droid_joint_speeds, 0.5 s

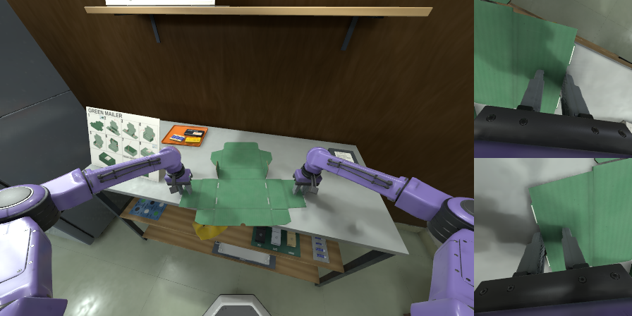R joints 89 54 77 90 -62 -88 62, 543 -280 17, 0 6 -100, 1 100 6, 30. L joints 93 47 72 90 -61 -85 66, 545 234 17, 0 -6 -100, 0 100 -6, 30. Torso joints 751. Base. Head 0 44. Camera 132 0 621, 72 0 -69, 0 -100 0

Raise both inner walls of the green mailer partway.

[0.06, 0.00, -0.01, 0.03, 0.06, -0.06, 0.05, 0.70, 0.06, -0.01, 0.00, 0.02, 0.06, -0.05, 0.04, 0.70, 0.000, 0.000, 0.000, 0.000, 0.00, 0.00]
